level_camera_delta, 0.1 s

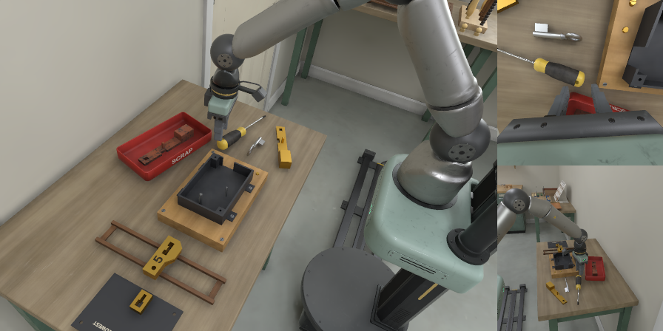R -1 599 701, -1 100 0, -23 0 -97, 39. Camera 665, 9 72 69, 99 -12 0

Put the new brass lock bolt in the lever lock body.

R522500501499518499500
